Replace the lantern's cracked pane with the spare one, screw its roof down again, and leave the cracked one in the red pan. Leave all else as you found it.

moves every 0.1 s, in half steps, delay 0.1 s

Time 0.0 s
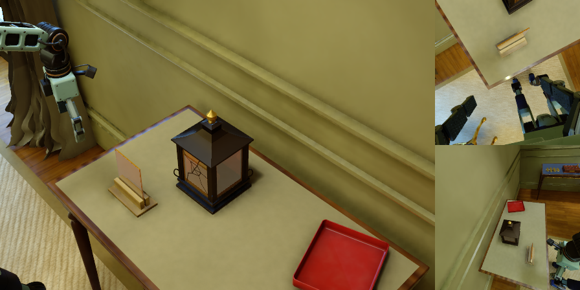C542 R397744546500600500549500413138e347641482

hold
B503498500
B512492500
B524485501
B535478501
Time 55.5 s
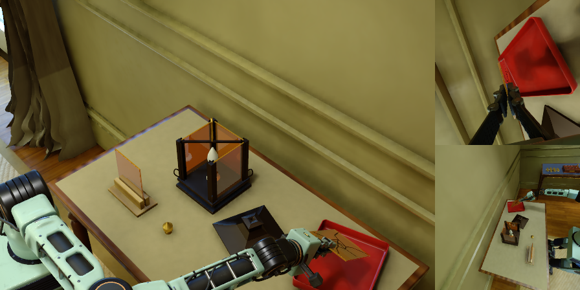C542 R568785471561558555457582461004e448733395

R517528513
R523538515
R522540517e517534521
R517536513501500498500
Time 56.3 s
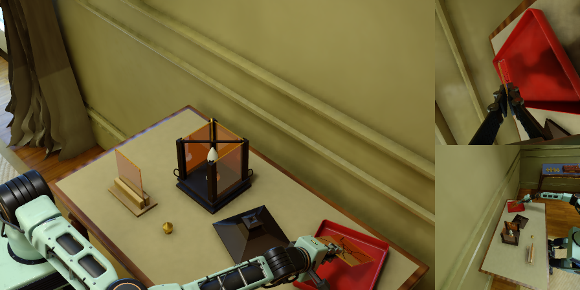C542 R575797476561557555458582462004e453743401

hold
hold
hold
hold
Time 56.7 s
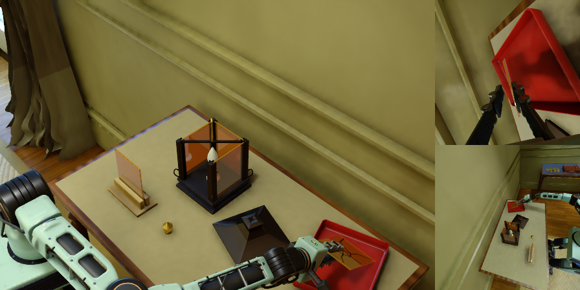C542 R575797476561557555458582462022e453743401

R498506499
R497512497
R493520494
R490526491
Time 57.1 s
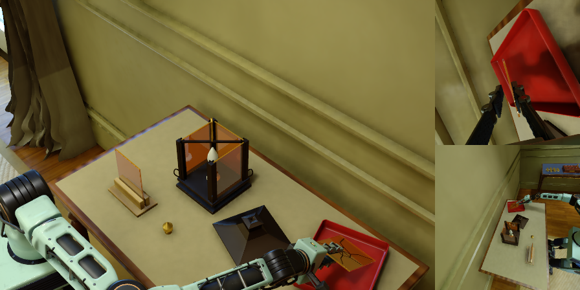C542 R574799475561557555458582462022e453744401

R487530488
R487530488
R487532488e487526494
R488532490e490526497
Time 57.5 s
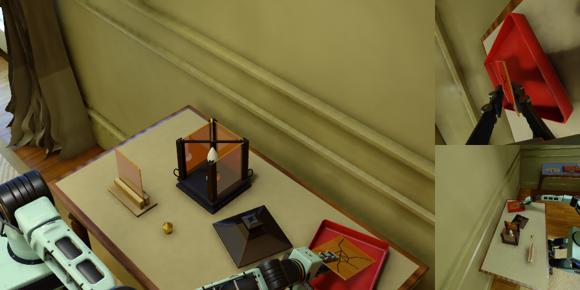C542 R572806473561557555458582462022e451747400

R488526490496500505500e495502496
R487518488492500508500e506484500
R489508489488500513500
R488502490485500519500
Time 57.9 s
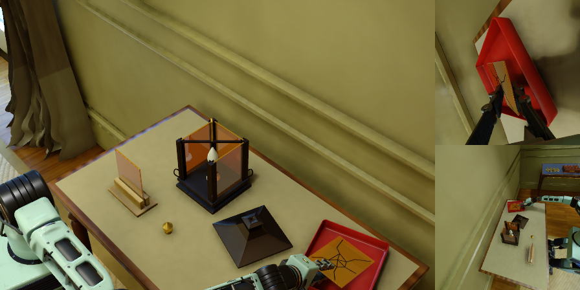C542 R569811470559561553455579459022e449749399

R492498492485500517500
R493496494491500510500
R497498495495500505500
hold
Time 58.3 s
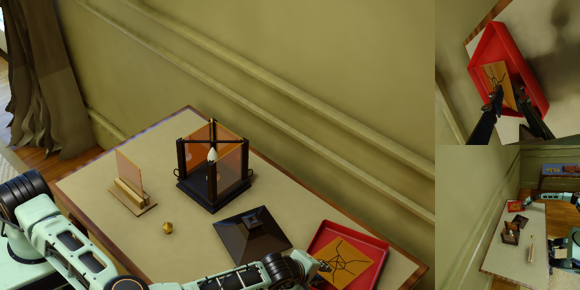C542 R567811469552571547447570452022e453740401

hold
hold
hold
hold
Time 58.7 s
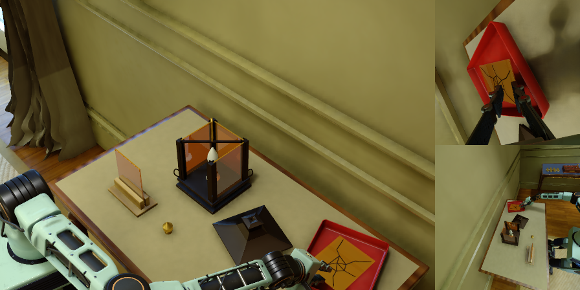C542 R567810469552572547447570452022e454738401

R496492499
R491482495
R486466490
R481452486499496502510
R470438488499490504500e477476477
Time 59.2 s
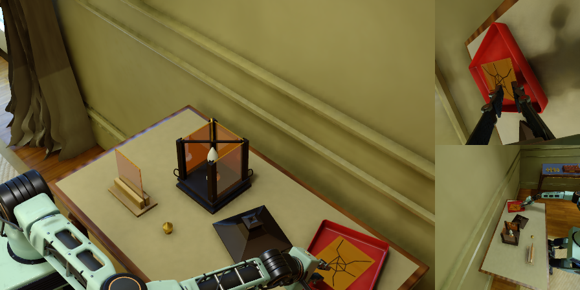C542 R566807468552572547447570452022e452735399

R459428497496484505500e477470477
R445422510494476507500
R438420522492470508500
R428428534489468509500e491458495
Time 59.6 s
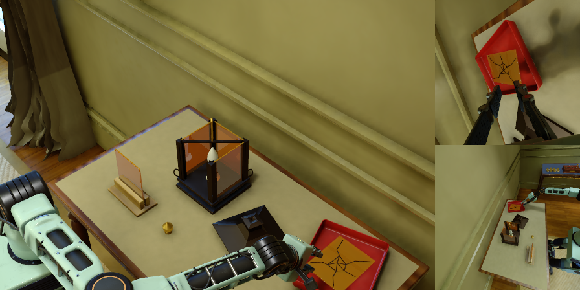C542 R555789467542575550452566442032e447725394

R422432541489468509500
R419436546489470509500
R418442550488472507500
R415444553488472507500e495450509
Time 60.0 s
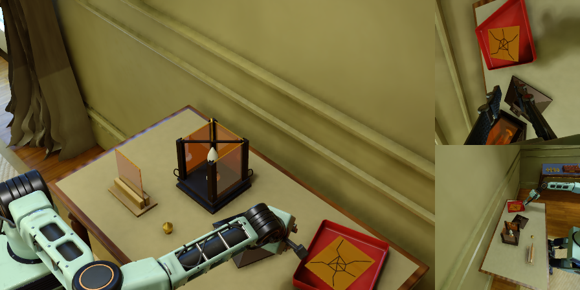C542 R541777475529581551461559429032e445717394

R415450553488476507500e499456512
R414452555488480507500e498452514
R414454557488482507500e498450516
R411458559488484507500
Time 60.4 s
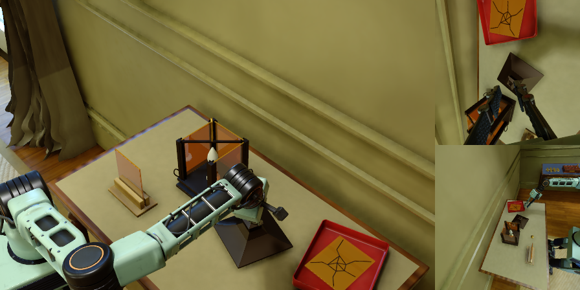C542 R522765486517587547472550418032e444705396

R413462559488488505500
R413466559488492505500e496442528
R411468560488496505500e497444532
R411472560488500505500e498440539
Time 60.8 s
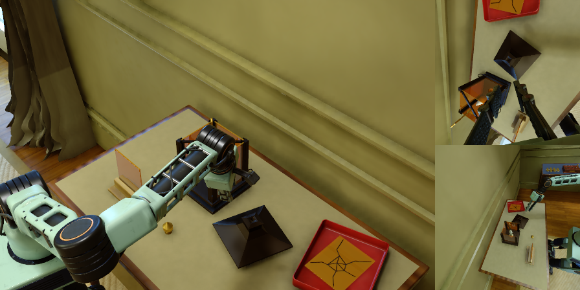C542 R503757498510591539478541411032e443692401

R408474562486502505500e497436547
R408478562486506505500e498436553
R410482562488510505500e496438559
R410484564488512507500e494436567
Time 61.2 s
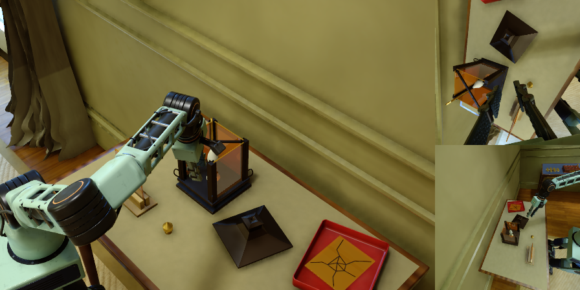C542 R483751511509595529475531408032e441678411

R412488563488516507500e494438575
R412494563488518507500e490440580
R410500564490522508500e486442587
R410506564490524508500e483448593
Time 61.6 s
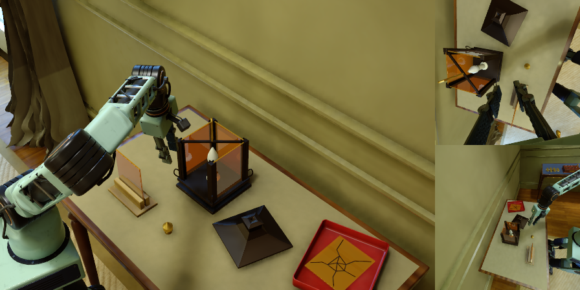C542 R464749525508598519463520409032e439663428

R410512562490526508500e481452600
R413522561489528509500e480460602
R415530560489530509500e482472605
R424544556491530510500e491486601
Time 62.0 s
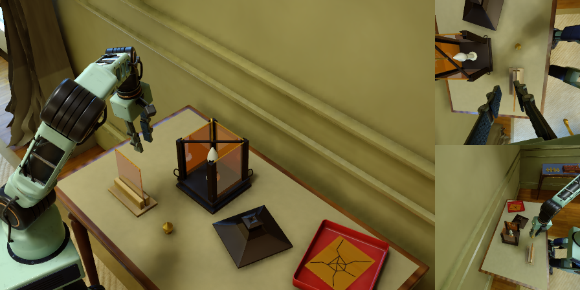C542 R444752538506599508445510417032e434653450

R437552547493528509500e503500588
R457546530496522507500
R474534518496514505500
R490518508
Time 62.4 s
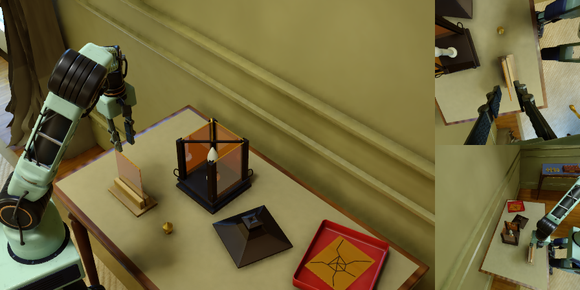C542 R430762548501600501429502430032e434651469

hold
R501500498502500501500
hold
hold
